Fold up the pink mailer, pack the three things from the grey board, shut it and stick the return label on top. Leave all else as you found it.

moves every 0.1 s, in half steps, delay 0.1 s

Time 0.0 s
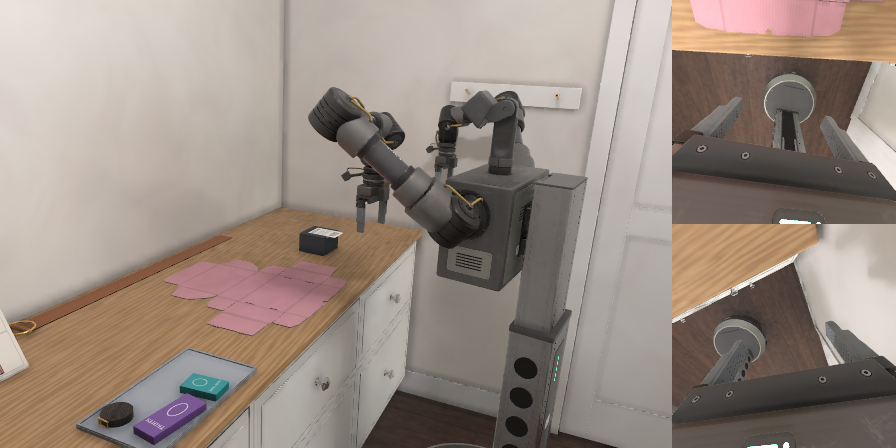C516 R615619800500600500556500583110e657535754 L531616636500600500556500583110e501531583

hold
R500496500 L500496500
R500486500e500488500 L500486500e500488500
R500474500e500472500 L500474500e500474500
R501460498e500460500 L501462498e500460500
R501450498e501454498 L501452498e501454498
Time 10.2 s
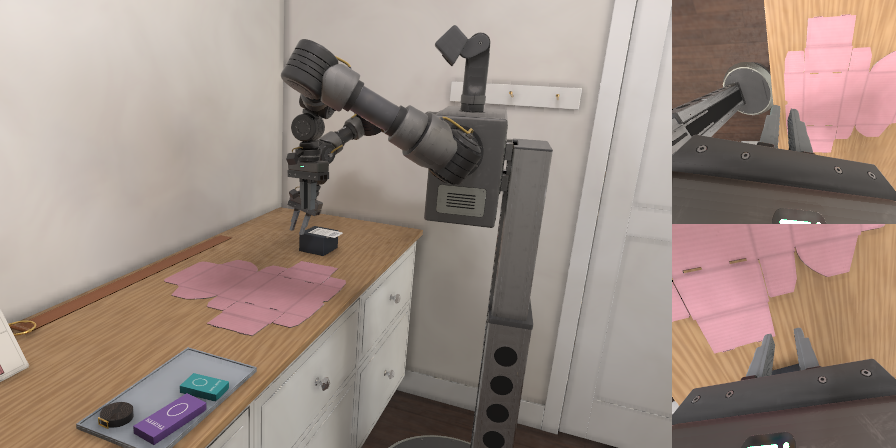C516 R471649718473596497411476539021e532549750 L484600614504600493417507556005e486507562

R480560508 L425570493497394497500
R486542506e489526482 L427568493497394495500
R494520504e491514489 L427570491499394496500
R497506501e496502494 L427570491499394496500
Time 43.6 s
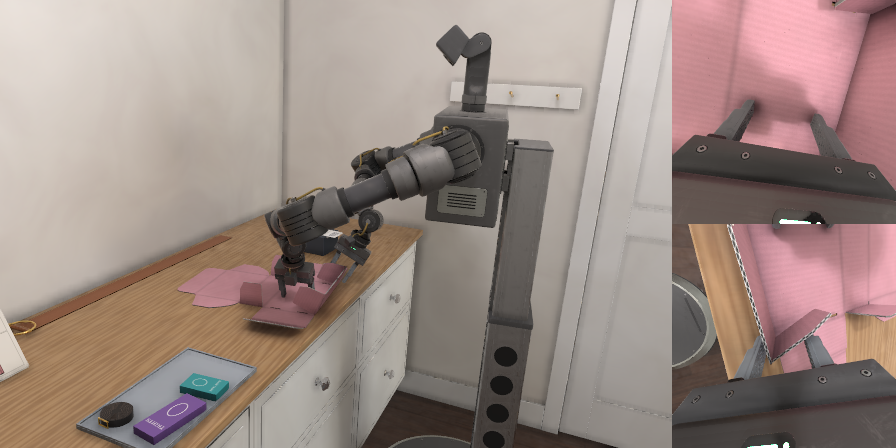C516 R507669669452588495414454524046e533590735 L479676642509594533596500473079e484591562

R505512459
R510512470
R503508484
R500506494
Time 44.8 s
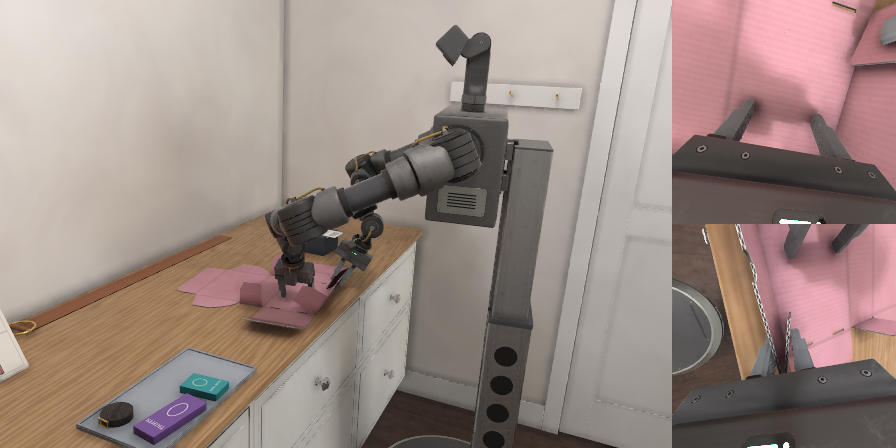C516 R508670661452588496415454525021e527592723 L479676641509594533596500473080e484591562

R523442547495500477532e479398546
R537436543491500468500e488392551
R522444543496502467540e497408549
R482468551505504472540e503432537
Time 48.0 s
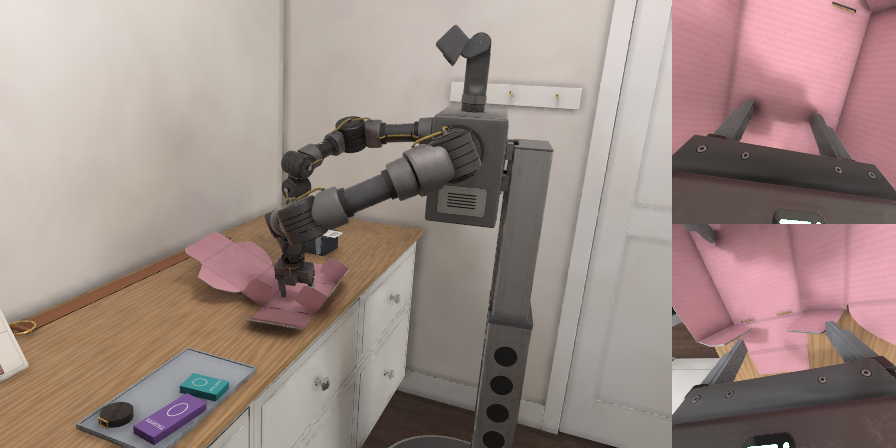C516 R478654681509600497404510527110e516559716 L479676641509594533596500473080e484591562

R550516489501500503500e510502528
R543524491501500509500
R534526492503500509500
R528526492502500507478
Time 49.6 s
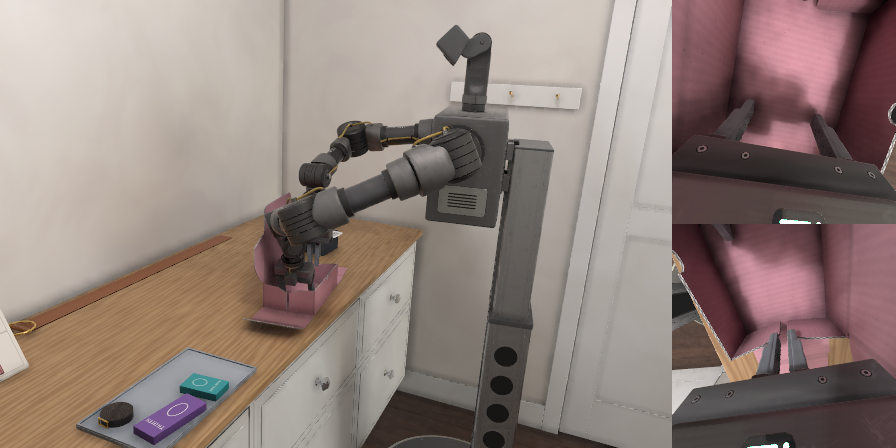C516 R489661674500600500404500528012e517563720 L479676641509594533596500473080e484591563

R496514501
hold
hold
L502490501500500500460
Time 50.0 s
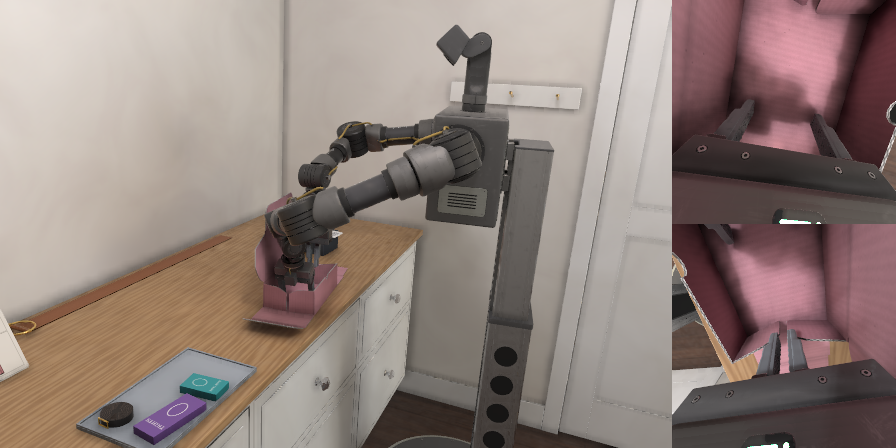C516 R489661673500600499404500528012e517564719 L479676641509594533596500473080e484591563

L501460498499502502460
L497432491500514506460
R497512503 L498426479499528508460
L499428470499534510467
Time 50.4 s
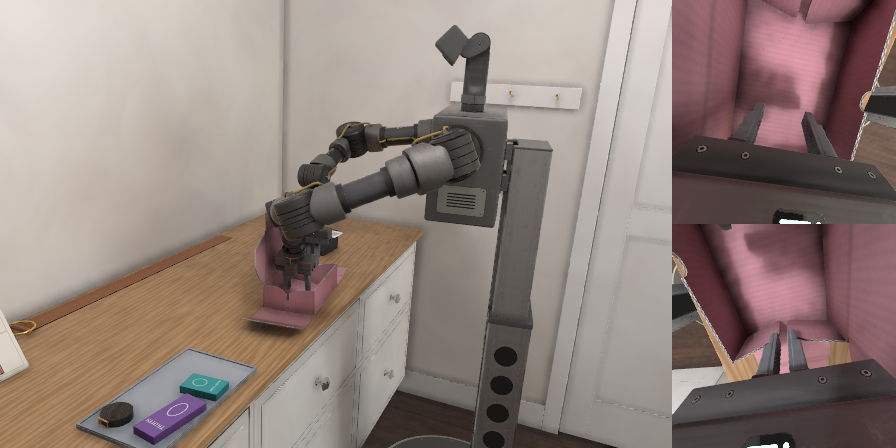C516 R489661673500600499404501527012e517563719 L479669641509594532595502470053e483587560

L496434467499536510468e483440469
L493446458499536510500e487448469
L489460448499538510500e492454460
L486476439499538510500e501472452
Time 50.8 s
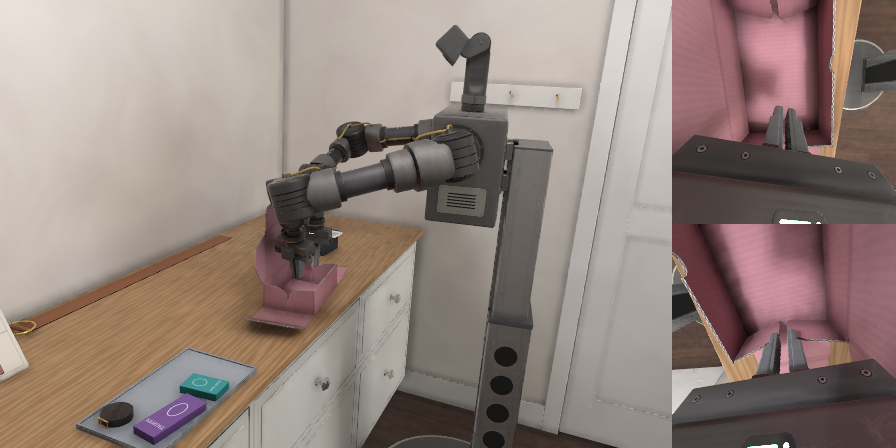C516 R489661673500600499404500527012e517564719 L479655633509595530584509447005e479576554

L482488431498536512500e505476445
L483496423498536512500
L479502420499536510500
L479506420499536510500
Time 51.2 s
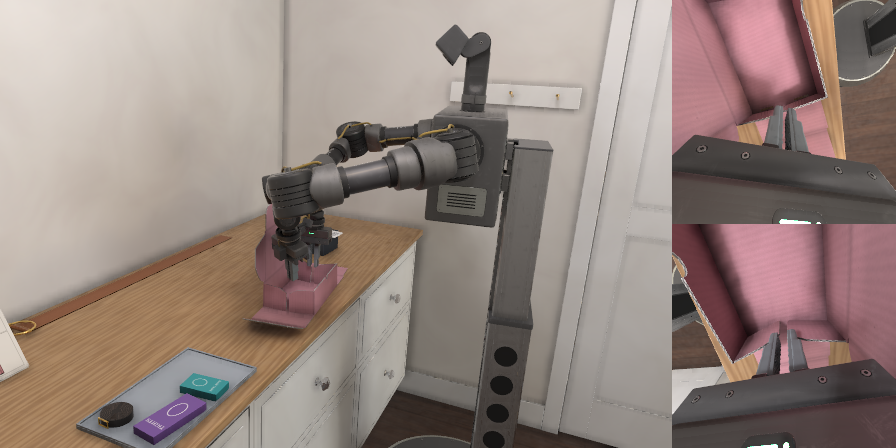C516 R488661673500600499404500527012e517563719 L476651619508596527567515427005e480570543

L476510423499536510500
L476514423498536512500
L474516422498536512500
L474518422498538512500
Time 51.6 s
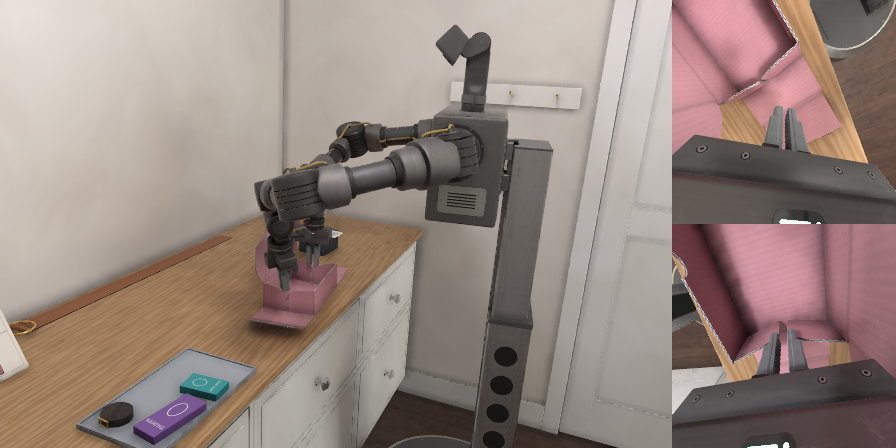C516 R488661673500600499404500527012e517564719 L471653601507597524541519411005e484568531

L474520424499538510500
L474522424498536512500
L475522427498536512500
L478524436498536512500e517492468
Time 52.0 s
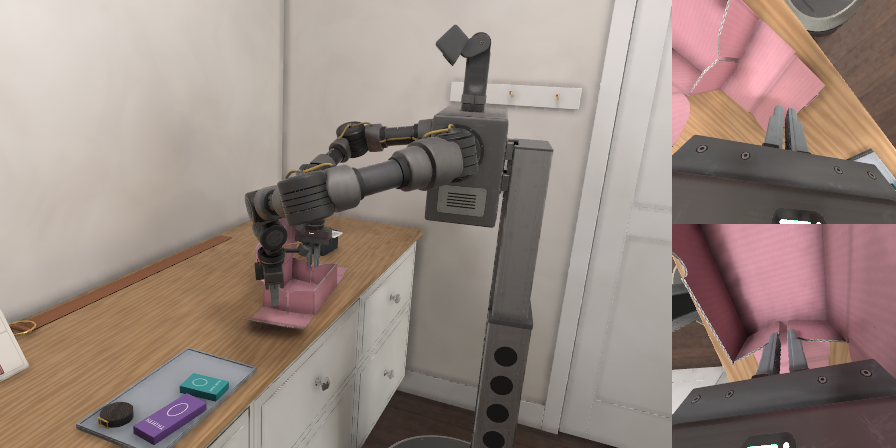C516 R488661673500600499404500527012e517564719 L466657585504598522515521403005e488567521

L482530446498536512500
L484546463498536512500
L490560478499536510500
L496562494499530510500
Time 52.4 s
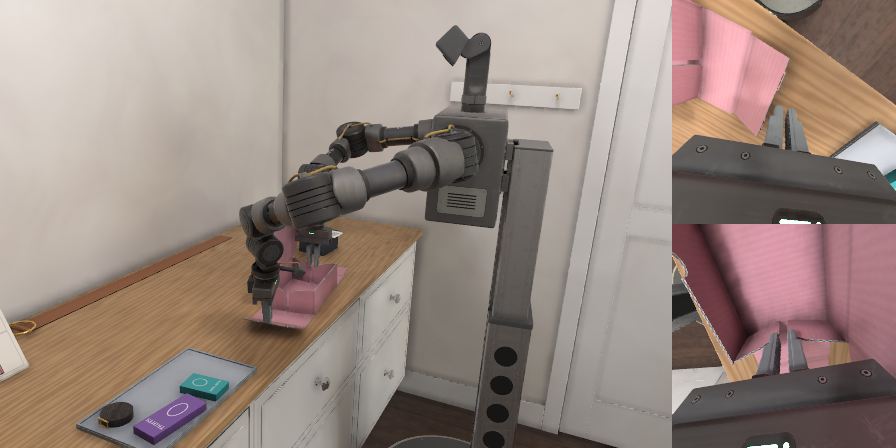C516 R489661673500600499404500527011e517564719 L464663575502598520491520402005e491567516

L498552506499522508500
L505536525499512504500
L507516538499504502500
L509480538496500507500
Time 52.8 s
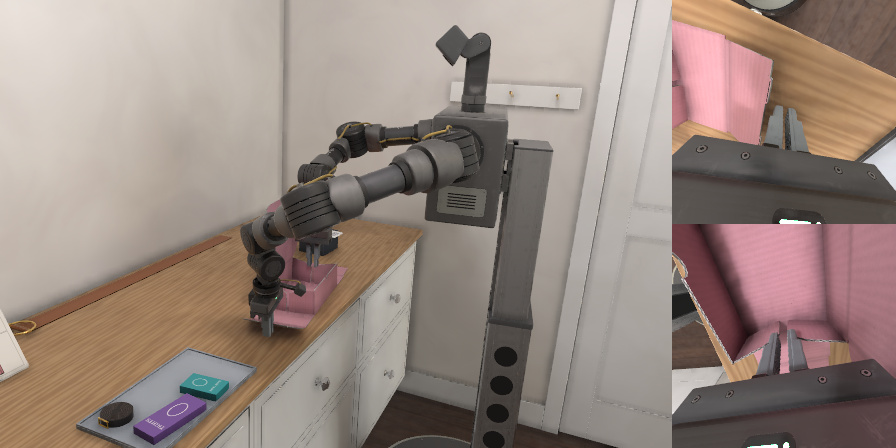C516 R488661673500600499404500527012e517564719 L464673577501598519473519405005e491573519

L507446532492498512500
L507432532489498513500
L508438534489498513515
L508448534489500513500
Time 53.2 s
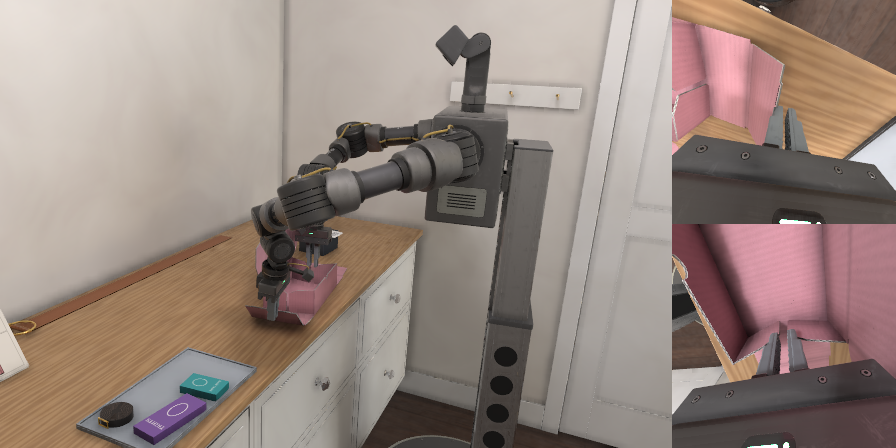C516 R488661673500600499404500527012e517564719 L466665583494599515473513404005e488570521

L506454533490500511531e476468536
L506460533489500507500e473472550
L508464534488500505516e473476557
L509472543e477482553
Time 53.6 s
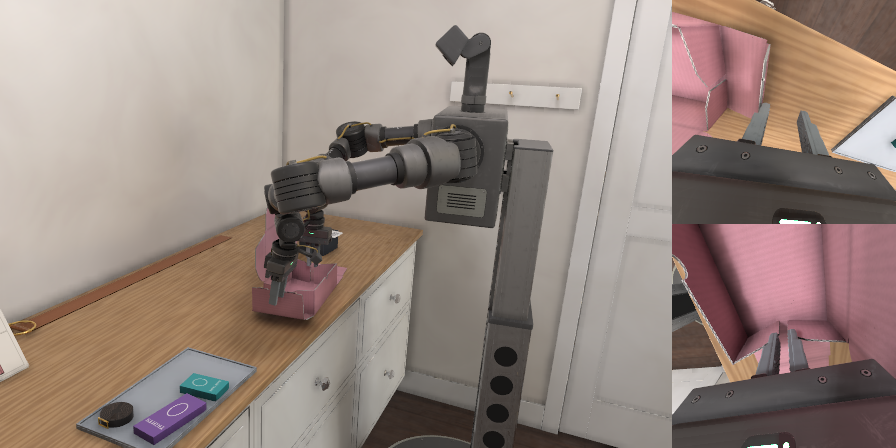C516 R488661673500600499404500527013e517564719 L467655589485599508473503404039e484564528

L512480548498500499510e480480550
L511486550e482482555
L511492552500500500511e482480555
L513494557
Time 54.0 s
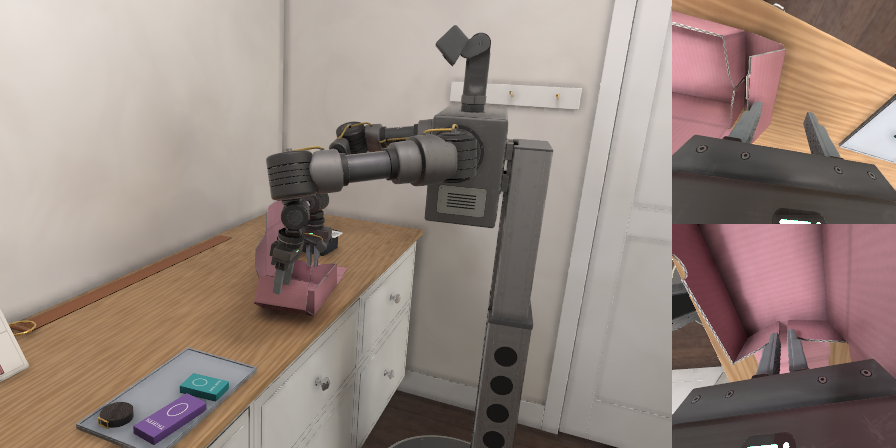C516 R488661673500600499404500527012e517564719 L470650599485599505473500404065e479560539

L515492559500500500506e486484565
L516496562e487490565
L515504564499500497506e490498570
L515516559
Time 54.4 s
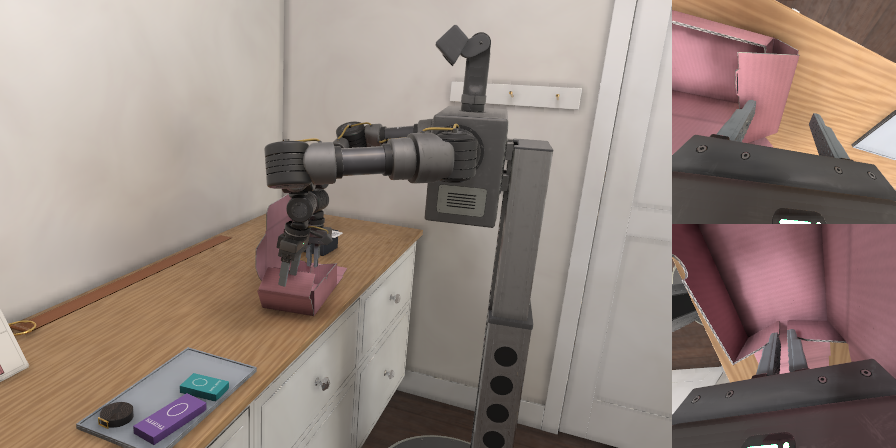C516 R488661673500600499404500527012e517564719 L474649611484599505473500404081e476557552

L513526552500500500503
L509540538
L504550527
L493554515501500509500
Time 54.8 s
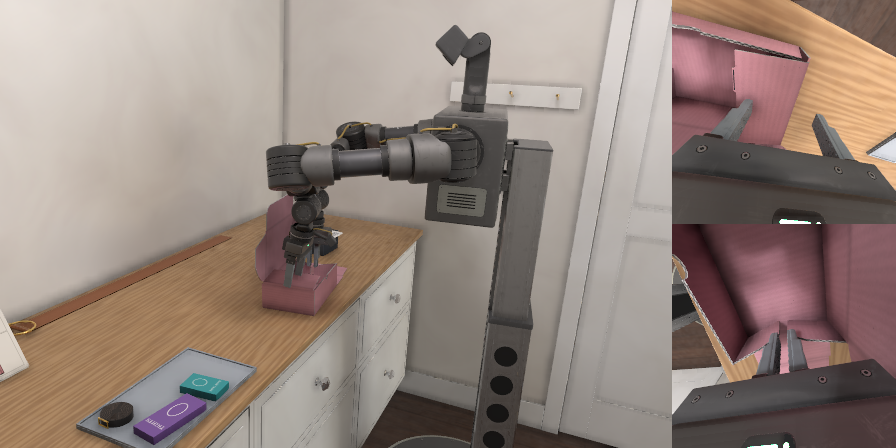C516 R488661673500600499404500527011e517564719 L476655620484599504473500404084e476561563

L487554508505500518487
L484550503506500521500
R499512504503500499506 L487546502507500519464
L487544502505500518500
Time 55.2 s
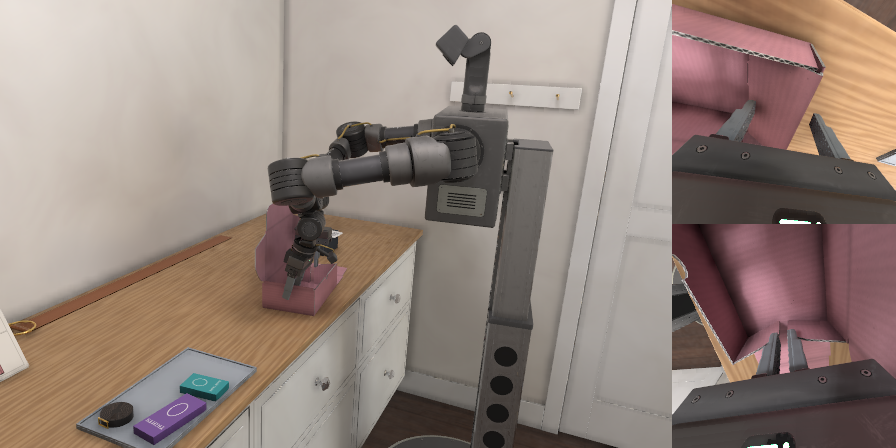C516 R488661673500600499404500527012e517564719 L475664622475597507473500404076e477569565

R499510504 L489542501503500516469
R499510504 L494536500
L495526496501500504464
L496518492
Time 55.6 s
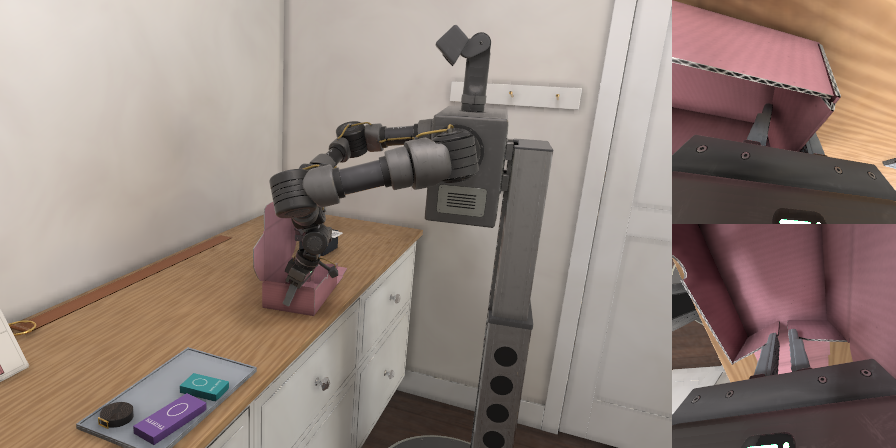C516 R488661673500600500404500527015e517563718 L473671623466593510473500404032e479576565

L497508495
L498502499
L497500497
L497498497
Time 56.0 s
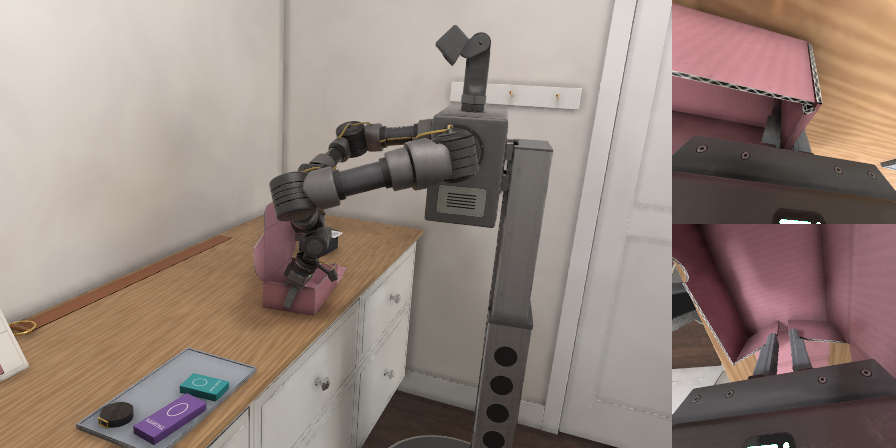C516 R488661673500600500404500527017e517563718 L472673621465593510473500404009e479577563

L497498497500500500497
R499512502500500500500 L497500497
L497502497
L496508499
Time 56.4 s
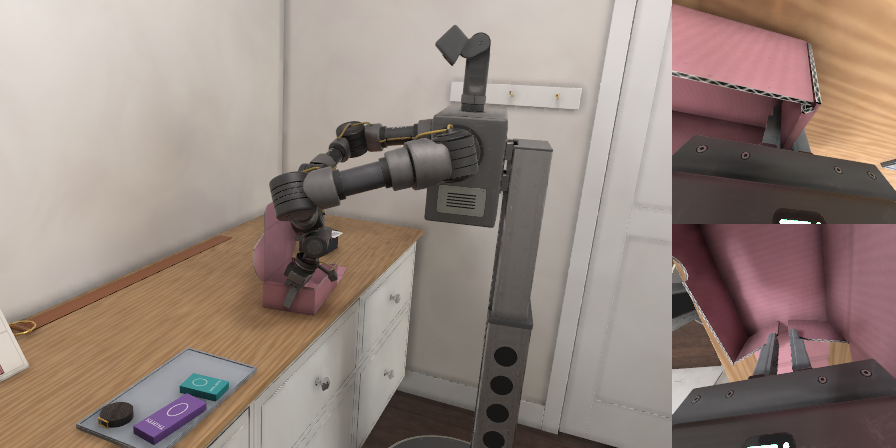C516 R488661674500600500404500527017e517563719 L472673621465593510473500404009e479577562

L496514499
L497520497
L497528497499500497500e503510503
L497534497
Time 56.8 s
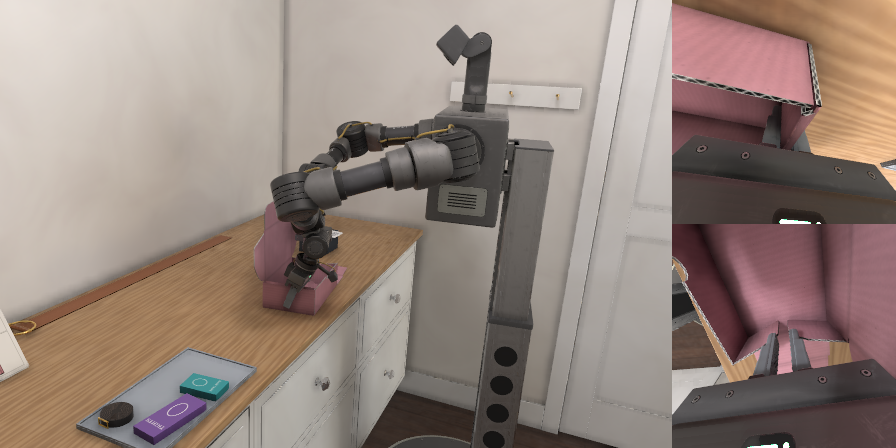C516 R488661674499600500404499527017e517563719 L472673621464593510473500404009e479577562

L497538497
L497536497
L496534499500500500505
hold
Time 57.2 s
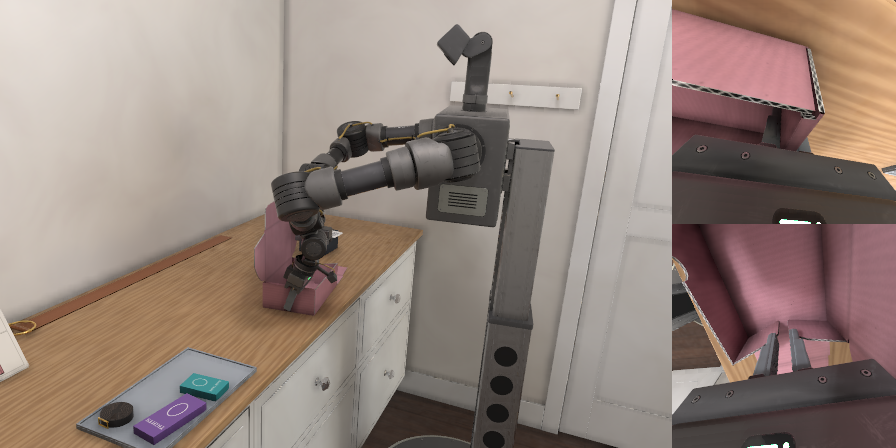C516 R488661673499600500404499527017e517563719 L473675621468594509473500404009e479577563

L492528498502500507500
hold
hold
L492526499
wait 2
R497482501 L491516501501500509490
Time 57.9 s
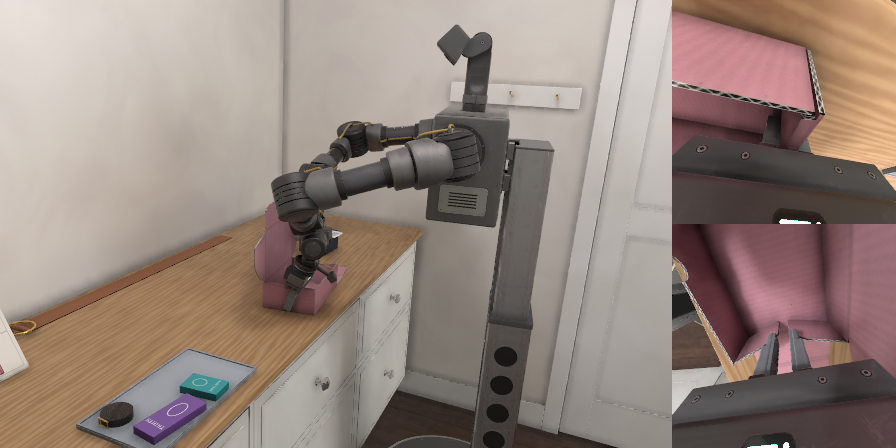C516 R488661673499600500404499527016e517563719 L473675620468594509473500404009e479578563

R500454506501498498492 L490506505
R506454521497486501500 L490504505
R516474541497472503500 L492504504
R521488551496464505500
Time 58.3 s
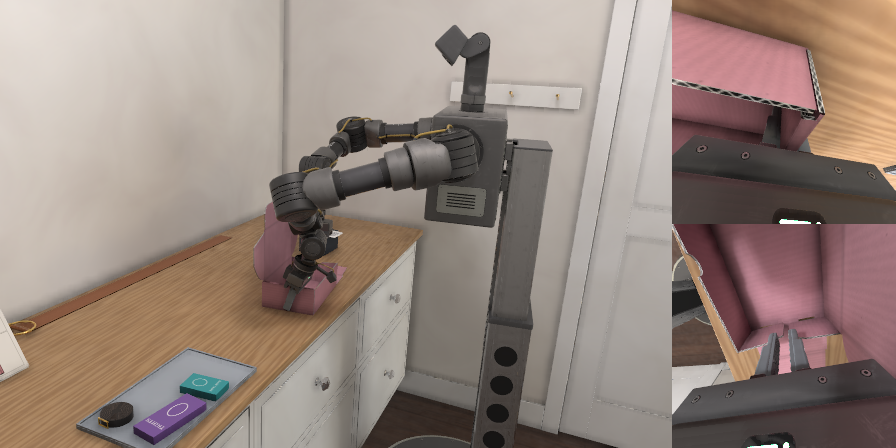C516 R489655674500600500403500526014e517559722 L472675621468594509473500404009e479577563

R523490554496462505500e523474558
R521492553496462505500e527478559
R520494550496462505500
R519498552496464505500
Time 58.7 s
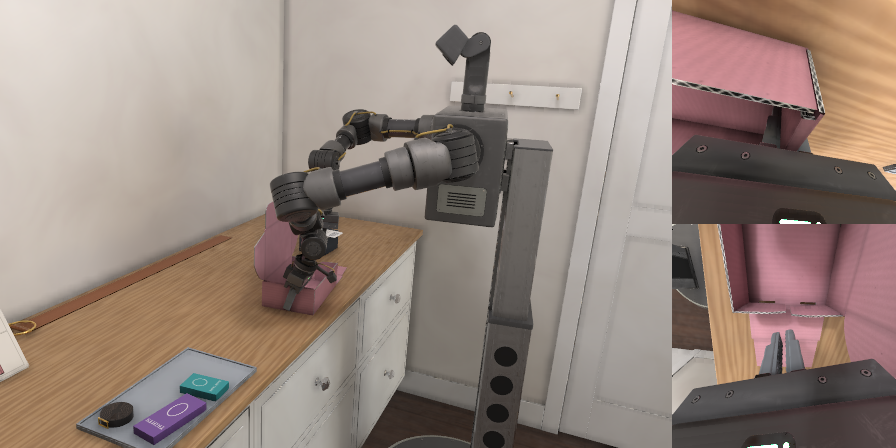C516 R494652686496600496400496498007e523554735 L472675621467594509473500404009e479577563

R518500554498464506500
R518504554498464506500
R516506554496462505500 L496504501
R515510553496462505500 L496494501
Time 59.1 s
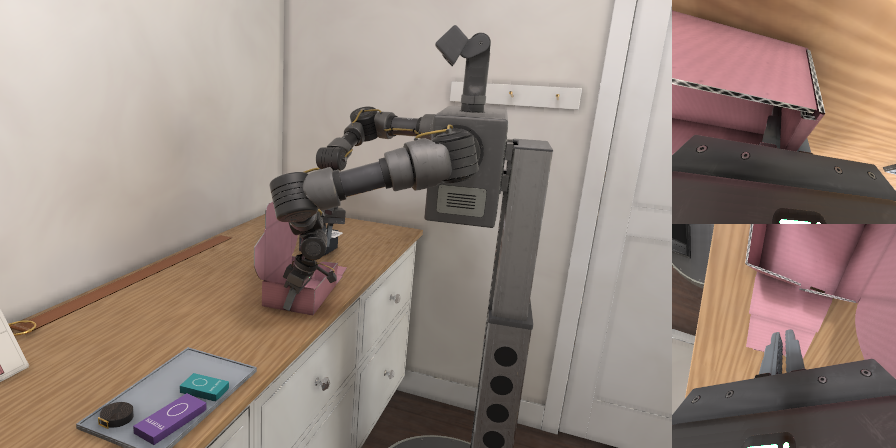C516 R498651696493600493404491472007e530552747 L472675621467594509473500404009e479578563

R513514552496462505500 L496480501
R513516552496464505500e537498541 L497464501
R514516555498464506500 L499454502
R515514553498464506500 L502458501
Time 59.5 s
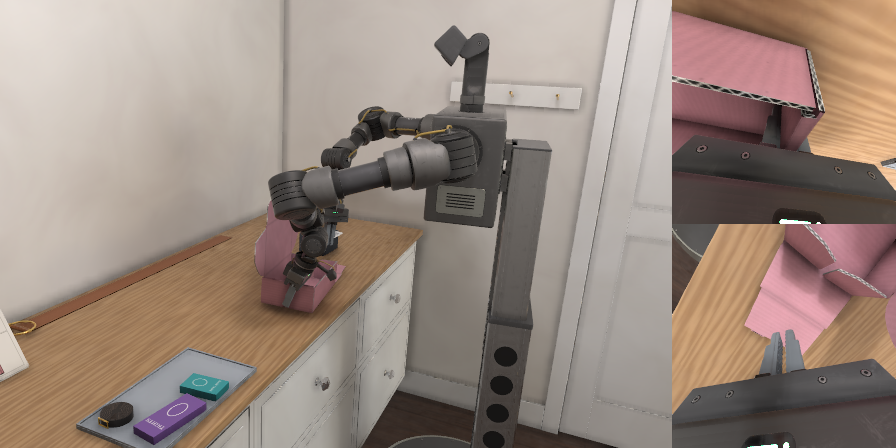C516 R501654707492599488416487448007e538553756 L472671621465593510473500404009e478576563

R513516550496464505500 L502466501
R513518546496464505500 L502482501
R510522541496462505500
R507528536498462506500 L500500500
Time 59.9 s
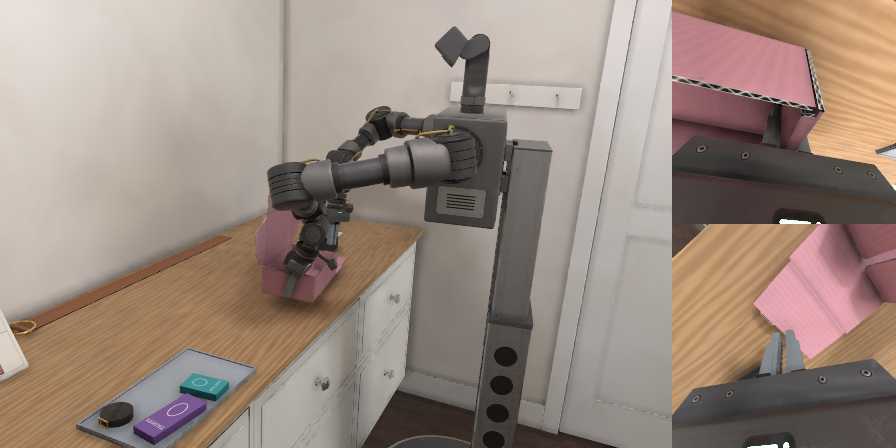C516 R503657718492598484432483428007e546553763 L472664621465593509473500404009e477571563

R507534530498462508500
R505542516496464507500e516536509
R503550505496464505500e506542500
R501550498496466505500
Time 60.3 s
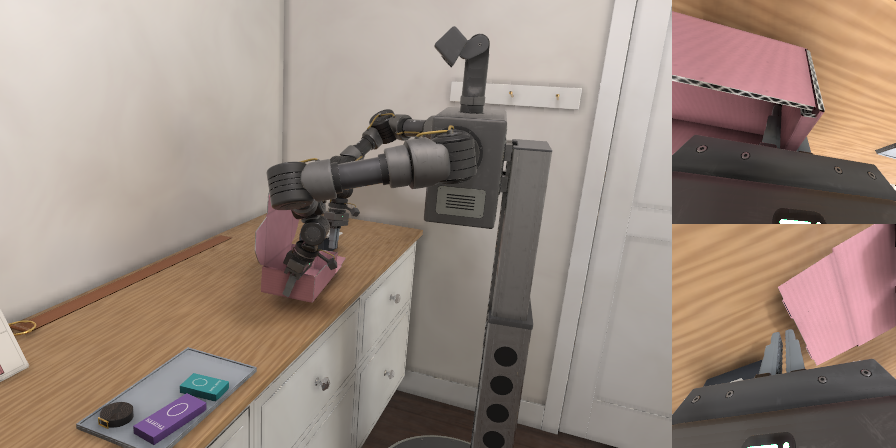C516 R505664724492598480455478414007e550558766 L472664621465593509473499404009e477571563

R497544491498472506500
R495530477499482504500
R492516466 L500500500503500499500
R493506475
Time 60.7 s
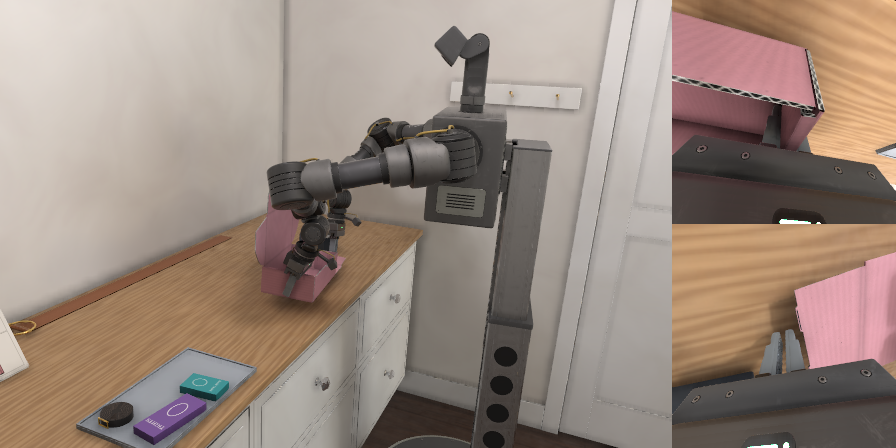C516 R504672723494597477472476407007e548564764 L472664621465593509473499404009e477571563

R497498489502502501500 L501502498
R497478495508502502500 L501516503
R497460491513502506500 L503532503
R493454481515502507500 L501540503e507522504
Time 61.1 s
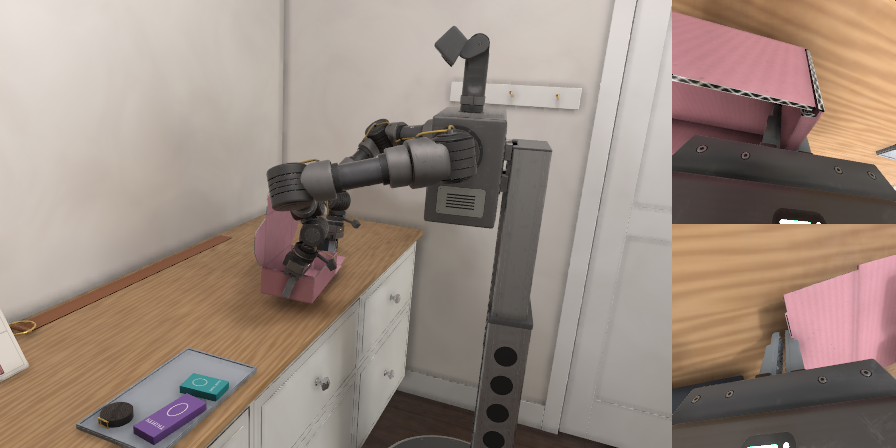C516 R503673719494597478474477406006e546564762 L472665621465593510473500404009e477572563

R491456474517502507500 L501538503e508522502
R490458467517502507500 L501532503
R491458463517502507514 L504528501
R491456463517502507500 L501516503
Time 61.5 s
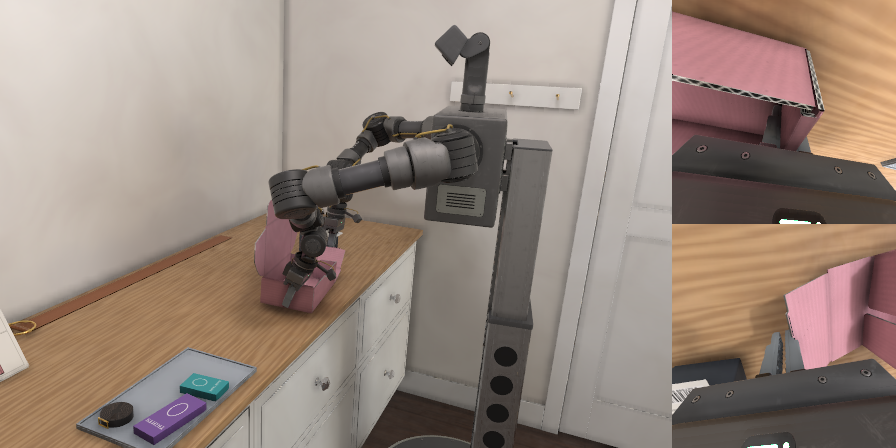C516 R502663714488599490473487404006e542558760 L472674621465593509473500404009e479577563

R490456465517502505534
R488460465514500502500
R488464465511500497520
R488470460507500498500e460470449
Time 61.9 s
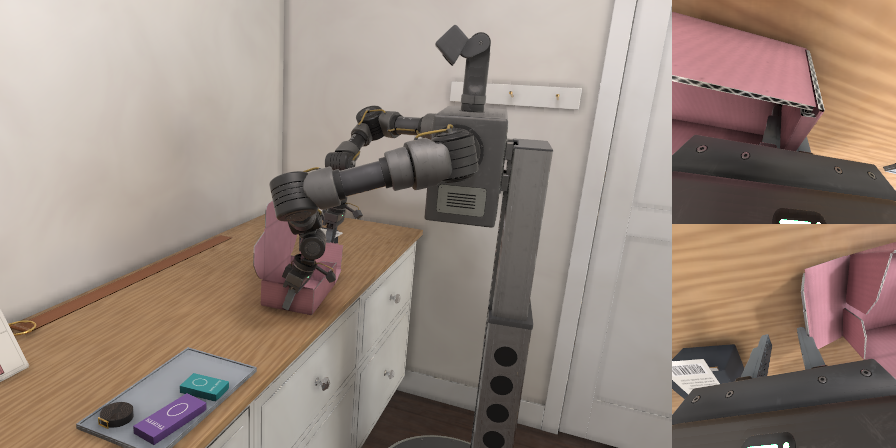C516 R500655708484599501473496404040e534552752 L472675621467594509473500404009e479577563

R487476456504500499510e463478450
R486484451
R485492449500502500511
R482492446
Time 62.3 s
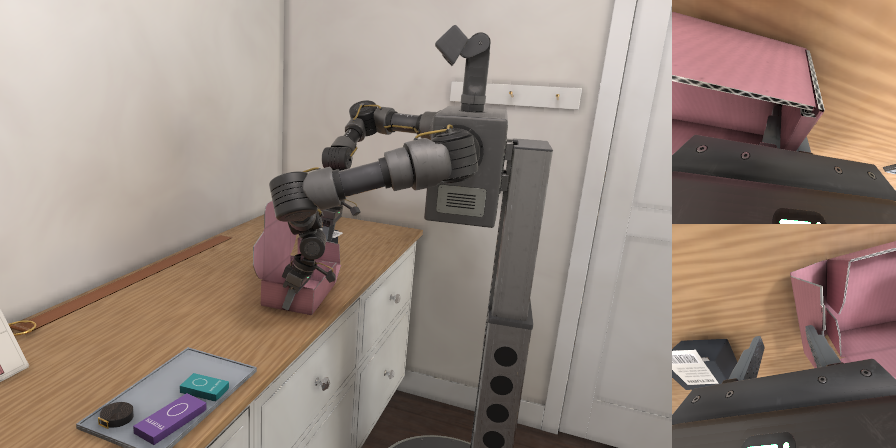C516 R498650699485599504473500404059e527548743 L472675621467594509473500404009e479577563

R481492441500500500506
R480494439
R482504439500500500506
R483514442
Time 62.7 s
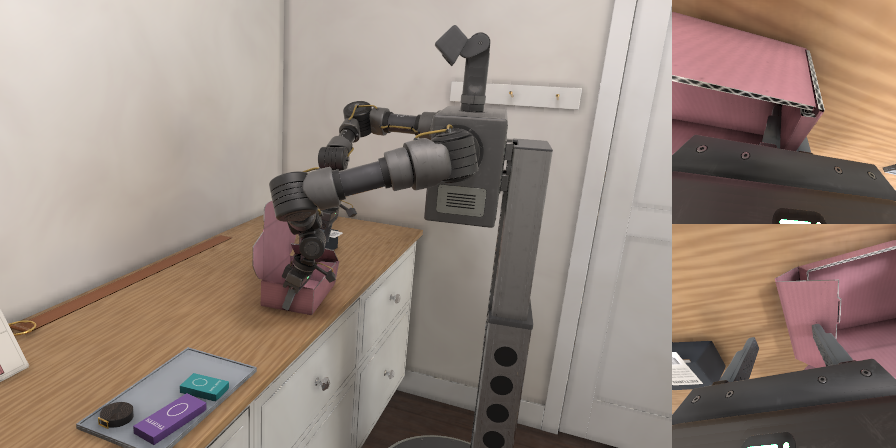C516 R495648689485599504473500404076e522548733 L472675621467594509473500404009e479577563

R485526449500500500503
R489538463e484524459
R493548477499500502500
R490552491503500509500
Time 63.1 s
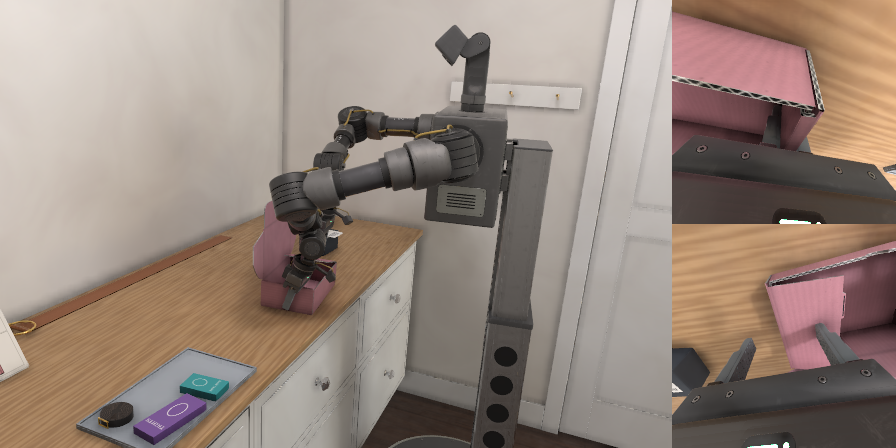C516 R492653677486599504473500404084e517552723 L472675621467594510473500404009e479577563

R487554500505500518487
R486550504506500521500
R488546505506500521464
R491542503505500518500
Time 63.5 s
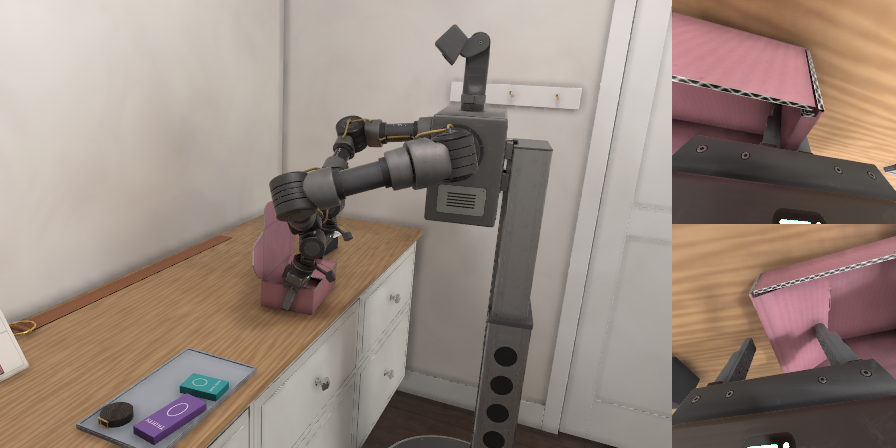C516 R489663676476597507473500404080e517560720 L472675621467594509473500404009e479577563

R492540506503500516466
R496536505
R498528506501500503464
R500514506
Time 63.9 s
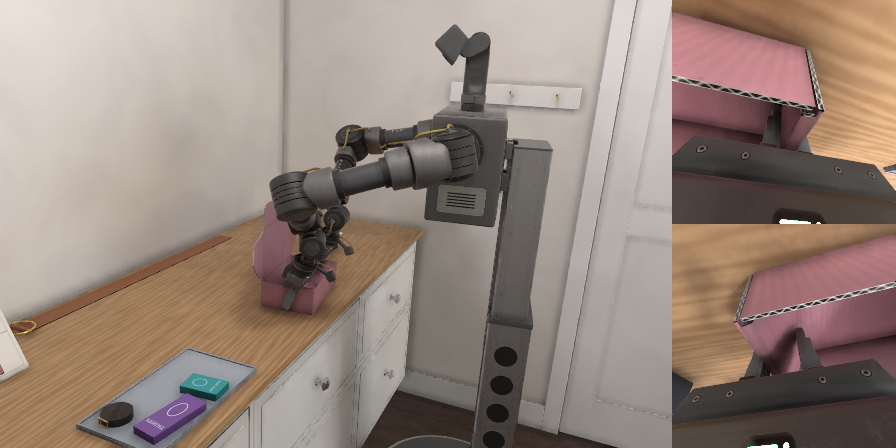C516 R488671676466594509473499404032e517567718 L472675621467594510473500404009e479577563

R501508509
R503506511
R504504514
hold
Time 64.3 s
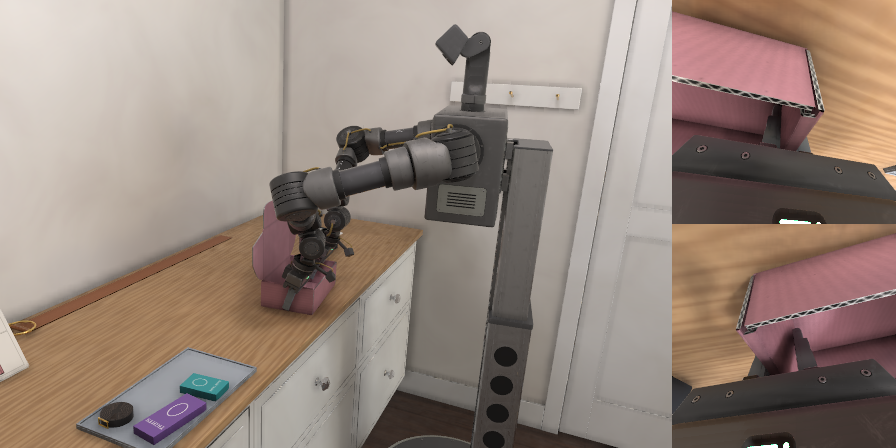C516 R488672677465594507473498404025e518568720 L472675621468594509473500404009e479577563

R503506511507502498490
R501508509507500498490
R501510509505500497490 L500506500500500506535
R501516509505500497490
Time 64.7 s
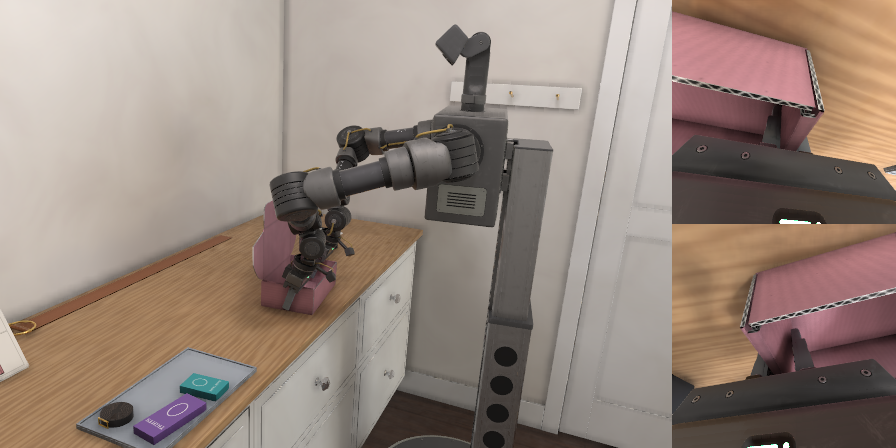C516 R488672678465593508473498404021e518568721 L472675621468594509473500404009e479577563

R500520506504500499490
R500526506504500499491
R500534506503502497491
R501540504503502497491
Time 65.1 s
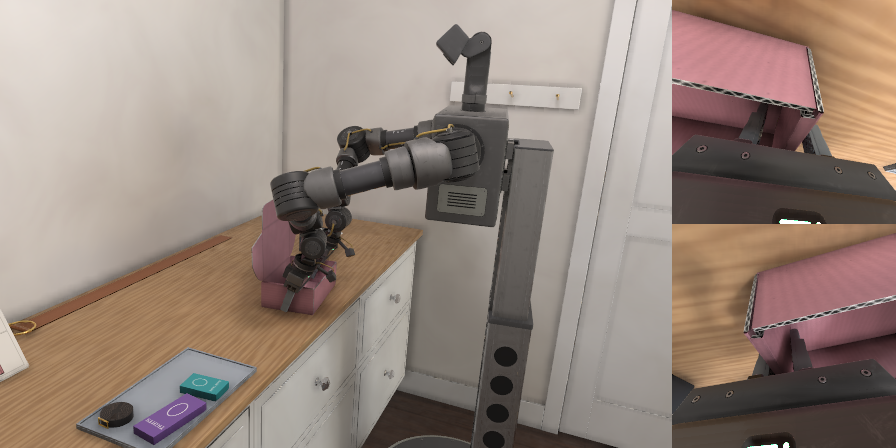C516 R488672678465593508473498404018e518568721 L472675621467594509473500404044e479577564

R499538504 L496510499
R499534504
hold
R499532504
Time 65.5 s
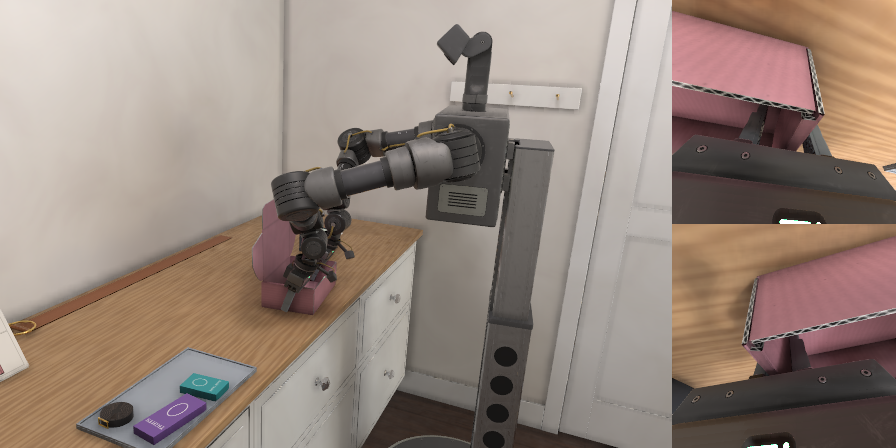C516 R489674678466594509473499404016e519570720 L472675621466594509473500404044e479577564

hold
hold
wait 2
R493510502502498501510
R488492498502498501508
